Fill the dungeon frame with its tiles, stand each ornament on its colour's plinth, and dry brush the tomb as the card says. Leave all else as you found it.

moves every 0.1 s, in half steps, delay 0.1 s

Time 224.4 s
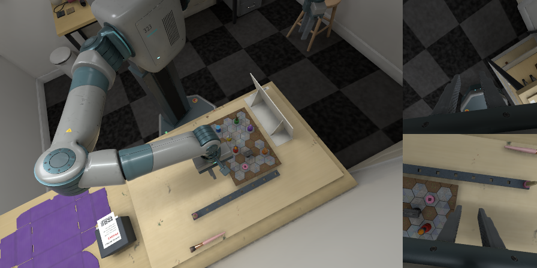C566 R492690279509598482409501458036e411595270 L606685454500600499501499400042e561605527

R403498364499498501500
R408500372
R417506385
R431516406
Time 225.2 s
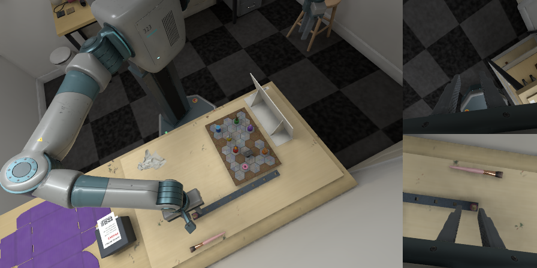C566 R467696244509598482410500457036e382602270 L606685454500600499501499400042e561605527

R488570487e516522496
R493568496
R499558499
R499540501
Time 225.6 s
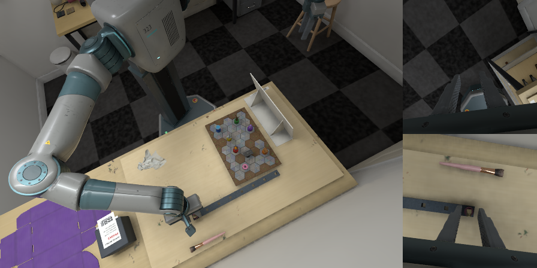C566 R466708242509598481410500457036e383606269 L606685454500600499501499400042e561605527

R499520501
hold
R499500501
hold
hold
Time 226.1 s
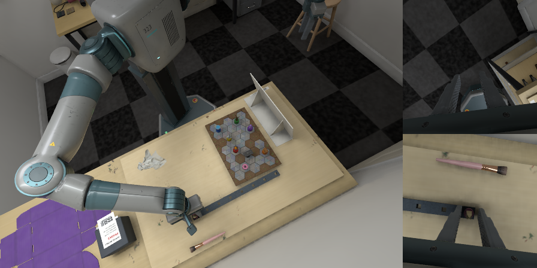C566 R465712242509598481410500457036e384608269 L606685454500600499501499400042e561605527

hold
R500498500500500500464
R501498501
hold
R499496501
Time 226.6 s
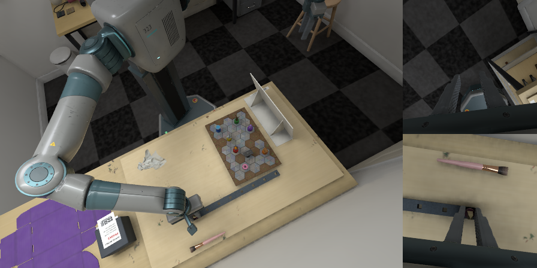C566 R466712242509598481410500457020e385608269 L606685454500600499501499400042e561605527

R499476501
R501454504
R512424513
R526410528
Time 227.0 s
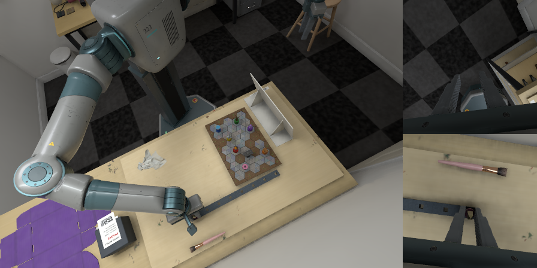C566 R466709242509598481410500457020e384607269 L606685454500600499501499400042e561605527

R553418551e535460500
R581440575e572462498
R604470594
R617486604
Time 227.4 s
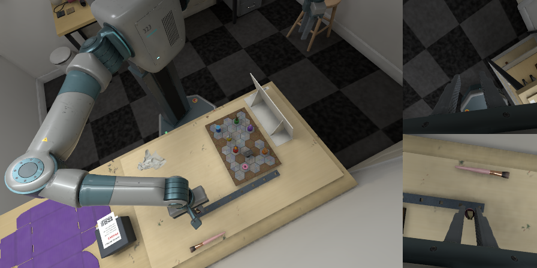C566 R474696249509598481410500457021e388601269 L606685454500600499501499400042e561605527

R621496609501502499500
R621498612e635492513
R622498613e641490522
R621498612
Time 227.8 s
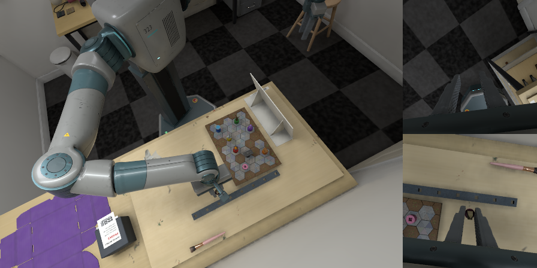C566 R494694267508598481409500458020e409599270 L606685454500600499501499400042e561605527

R613500606
R603502595
R581518575
R558536553
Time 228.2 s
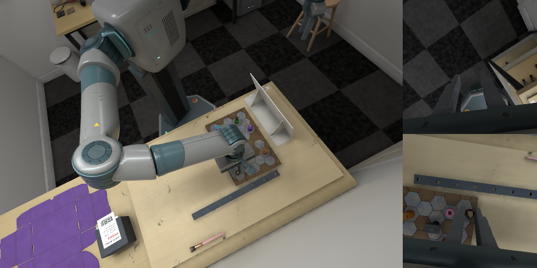C566 R514694285508598481409500458020e431598275 L606686454500600499501499400042e561605527

R530548529
R512544513
R501530504
hold
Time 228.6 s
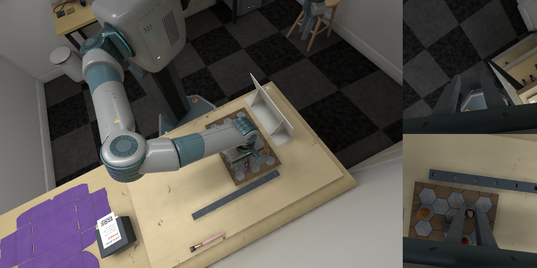C566 R522701292509598481409500458020e441603279 L606685454500600499501499400042e561605527

hold
hold
R496502501500502500500
R496508501500504500500
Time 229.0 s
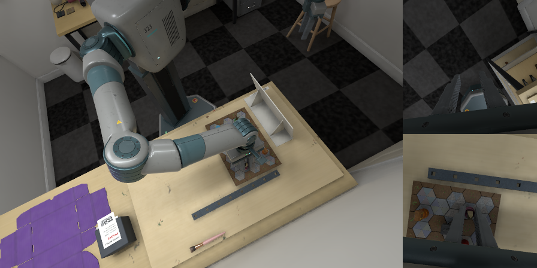C566 R522703292509598481409500458020e441604279 L606685454500600499501499400042e561605527

R496512501
R497514500
R497516500
R497518500
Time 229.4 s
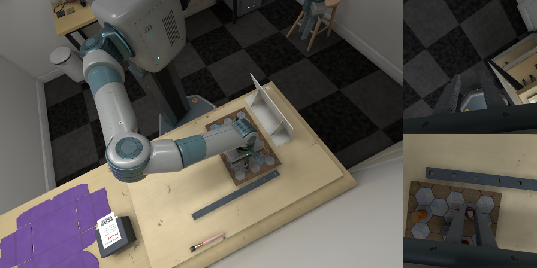C566 R522705292508598481408500460020e442605279 L606685454500600499501499400042e561605527

Re510502505
R497506500
hold
hold
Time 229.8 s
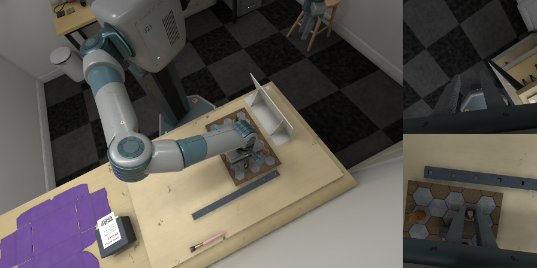C566 R522707292509598481408500460020e443605279 L606685454500600499501499400042e561605527

hold
R497502500500500500514
R497502500500500500511
hold
hold
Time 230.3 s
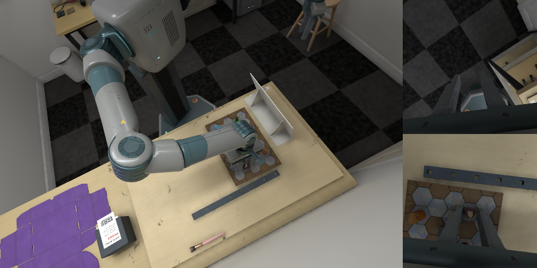C566 R522708292508598481408500460031e443605279 L606685454500600499501499400042e561605527

R499484501
R497464500
R496438498500506500500
R493416493501514499500
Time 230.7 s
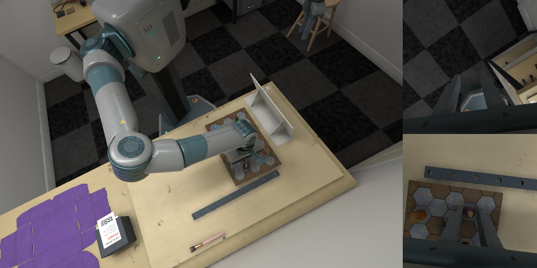C566 R522706292508598481408500460031e443604279 L606685454500600499501499400042e561605527

R484416480502538496503
R473434462504570493500
R462464445505598490500
R457488436506614489500e476502489
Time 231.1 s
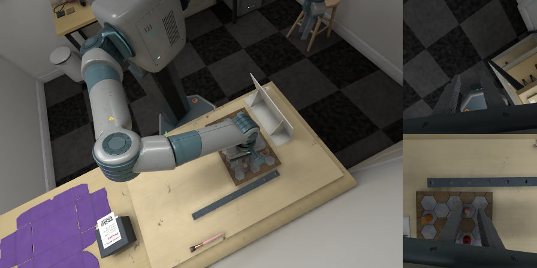C566 R520693289507598480403502477034e439597278 L606685454500600499501499400042e561605527

R456502432503620489500e480506491
R456506432502624487500e482504492
R454506433498624489500e485510492
R456504432495624489500e486508494
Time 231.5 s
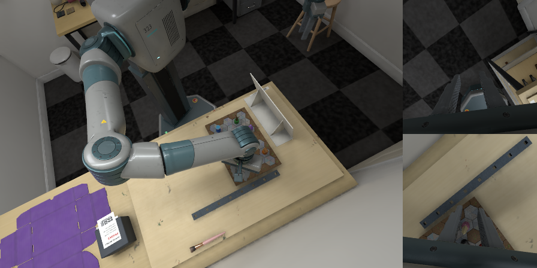C566 R513692278500598481411508544034e434598276 L606685454500600499501499400042e561605527

R454504433493622487500
R456506432492622488500
R456506432489622488500
R456504432486622488500
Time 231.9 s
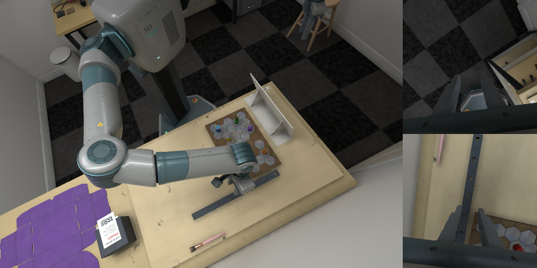C566 R506693267492598481463515592034e431599275 L606685454500600499501499400042e561605527

R456504432483622488500
R456504432481622488500e499508499
R454504433478622488500e503504500
R454504433476622489500
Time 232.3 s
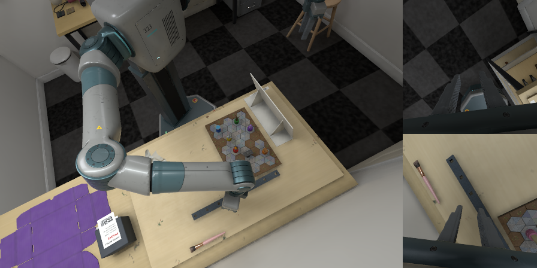C566 R499694255485597481533523591034e429601274 L606685454500600499501499400042e561605527

R456504432475620488500
R456504432472620488500
R456506432471620489500
R454504433468620489500
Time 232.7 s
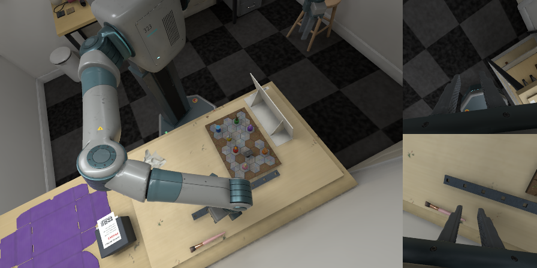C566 R492695244477596481585529543034e428602274 L606685454500600499501499400042e561605527

R455504435465618489500
R455504435462616489500e518514505
R457506433461616490500
R456510432459616489500
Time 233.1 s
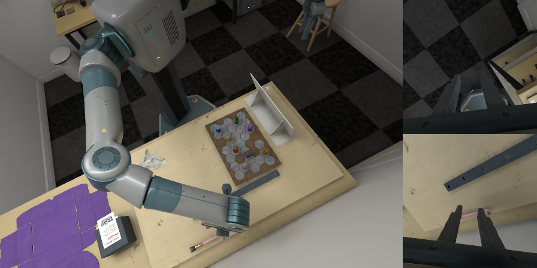C566 R485696233470594482593524473034e429605274 L606685454500600499501499400042e561605527

R460522436461608490500
R464540446464592490500
R473550462472566493500
R484550480483538497500
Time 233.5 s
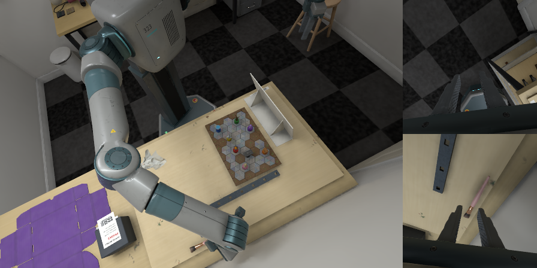C566 R478700222464592482557507418034e433609275 L606685454500600499501499400042e561605527

R492538491492516500500
hold
R497508500
hold
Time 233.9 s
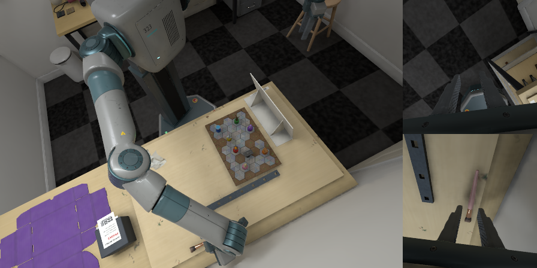C566 R477707219462591482543500410034e436615276 L606685454500600499501499400042e561605527

hold
hold
R499510501
R500520500
R500528500
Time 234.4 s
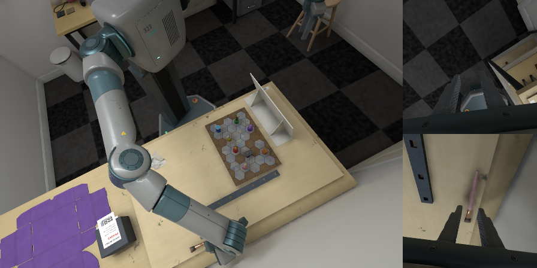C566 R477708219462590482543500410034e436616276 L606685454500600499501499400042e561605527

R499526499
R497518500
R497510500
hold
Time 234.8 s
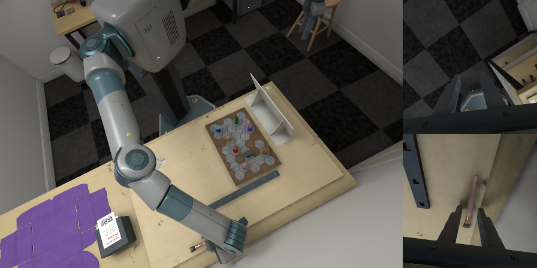C566 R477712219461590482543500410034e438619277 L606685454500600499501499400042e561605527

hold
hold
R496498501501498499466
hold
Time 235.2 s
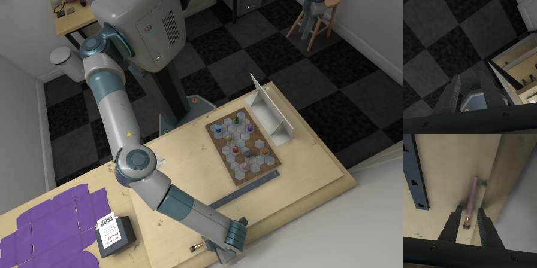C566 R477713219462590482543500410034e438619277 L606685454500600499501499400042e561605527

R496498501
hold
R499490501
R499476501
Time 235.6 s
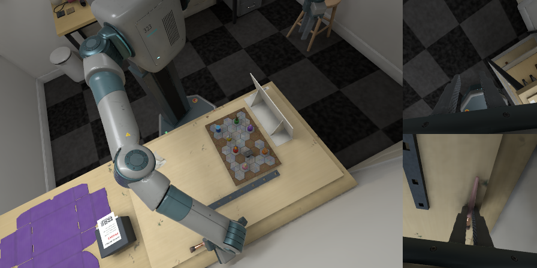C566 R477713219462591482544500410012e437619277 L606685454500600499501499400042e561605527

R497458500
R496442501
R496438501
R497448503500502500500
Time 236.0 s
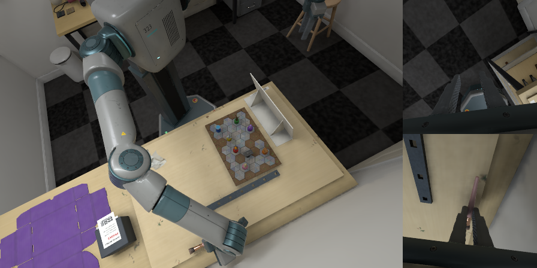C566 R477706219462591482544500410012e436616276 L606685454500600499501499400042e561605527

R497464500
R497482500
hold
hold
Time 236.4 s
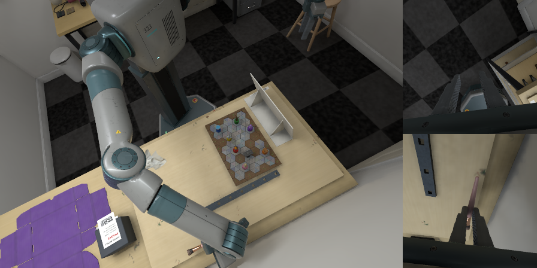C566 R477700219462591482543500410012e435611275 L606685454500600499501499400042e561605527

hold
R496478504
R493456507500500497500
R484434515502500493500
R471428530507500488500e428440482
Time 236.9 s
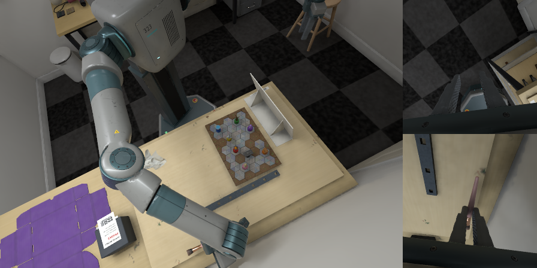C566 R477698219462591482543500410012e433609275 L606685454500600499501499400042e561605527

R452440551511500479500e386438475
R435458571517500471500
R418480591520500462500
R406492604524500456500
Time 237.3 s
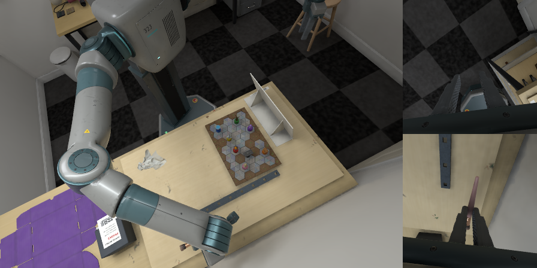C566 R471687226472595485544499410012e415599271 L606686454500600499501499400042e561605527

R402500611526500454500
R400502616527500453500
R401500617527500453500
R401498617526500451500
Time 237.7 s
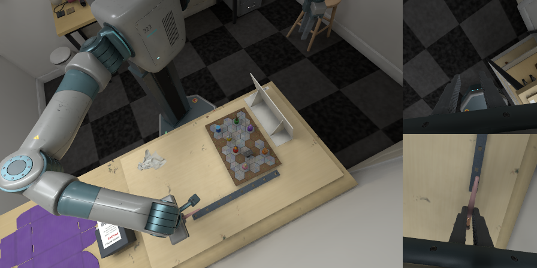C566 R455687243497600497544499410012e378600270 L606685454500600499501499400042e561605527

R401496617526500451500
R400496616526500451500
R400496616526500451500
R399494614526500451500e330574634
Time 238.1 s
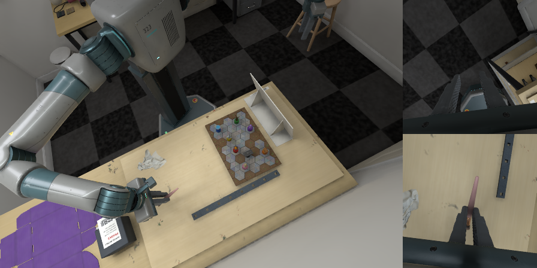C566 R439686262525596511543499410012e342611283 L606685454500600499501499400042e561605527

R400494616526498451500e344580649
R400492616526498451500e362588662
R401492614524498453500e381586672
R404490609523500454500e402580674
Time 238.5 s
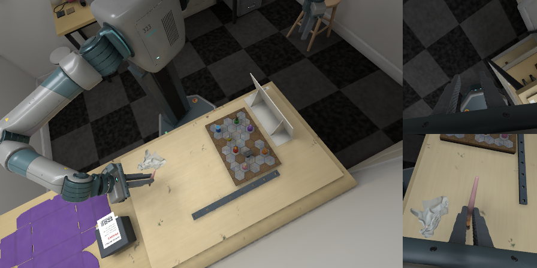C566 R422685281550583523543499410012e314624307 L606685454500600499501499400042e562605527

R415492596521500458500e428566655
R428496578518500467500e450554629
R449504553514498476500e472538587
R469512532509498486500e487528551
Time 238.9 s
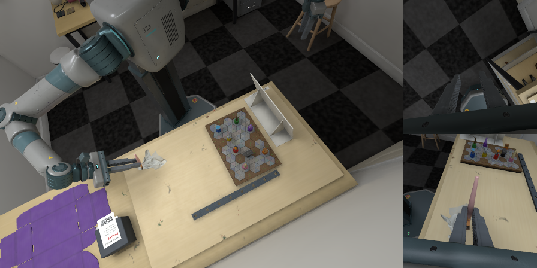C566 R407684298569565532543499410012e300636334 L606685454500600499501499400042e562605526

R485514516504498493500
hold
hold
hold
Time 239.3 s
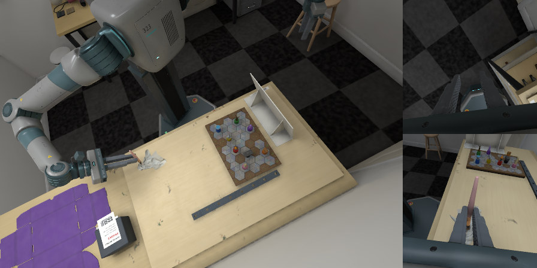C566 R404686302572560535544500410012e298640341 L606685454500600499501499400042e562605526

hold
hold
R499510501
R500522500
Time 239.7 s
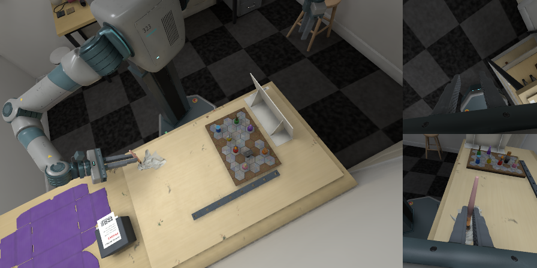C566 R403686302572560535544500410012e298640341 L606685454500600499501499400042e562605526

R500530500
R499532499
R497530500e503510500
R499526501499500501500e501510501
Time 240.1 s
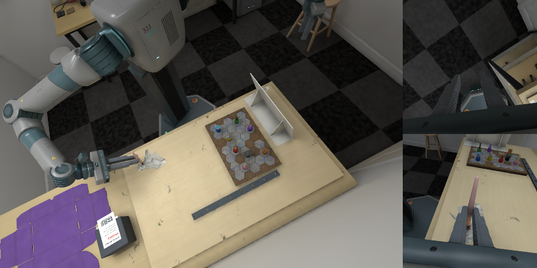C566 R404691302572559535544500410012e298640340 L606685454500600499501499400042e562605526

R499516501
R499506501
R499486501
R499468501
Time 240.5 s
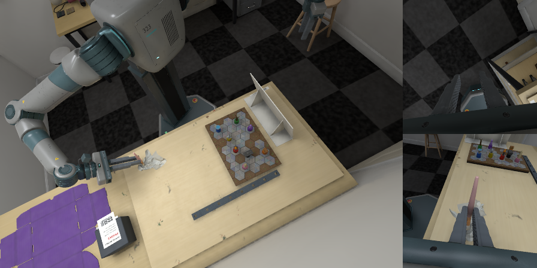C566 R404694302572560535544500410012e299642340 L606685454500600499501499400042e562605526

R501452504
R507448510500496500500e499486493
R519460523500486500500e506490475
R536476538500474500500e516492452
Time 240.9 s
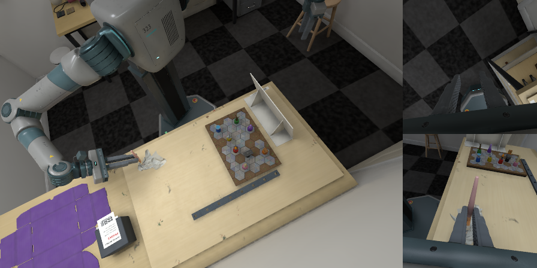C566 R404687302571561535544500410012e298639340 L606685454500600499501499400042e562605526

R548490548500466500500e523490434
R552498553500464500500e531488425
R546508550500468500500
R537518542501474499500
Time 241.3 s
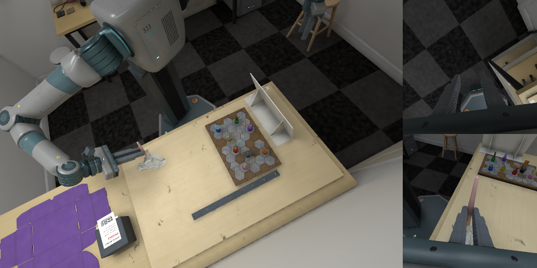C566 R412685310563561548560500420012e301637331 L606685454500600499501499400042e562604526

R522524529501484499500
R508528514
R501520504
R499512501
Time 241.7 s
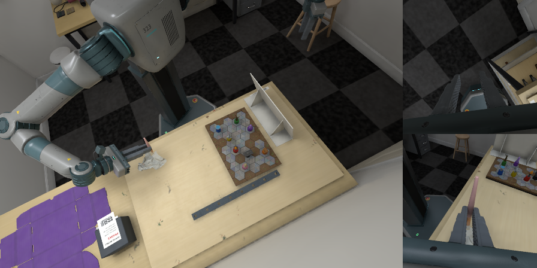C566 R416689314559560554568500426012e305635323 L606685454500600499501499400042e562605526

hold
hold
hold
R499510501499498499500e503506497
R499522501e506508495
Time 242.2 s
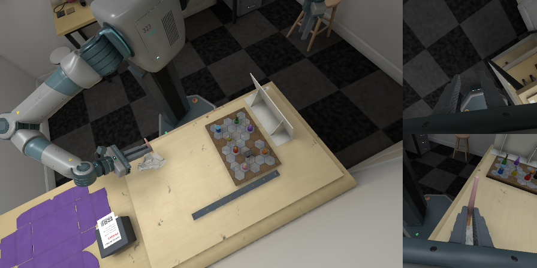C566 R416690315559560554567500426012e305635322 L606685454500600499501499400042e562605526

R500532500e506500489
R499532499500500500500e506490486
R497522500
R500510500
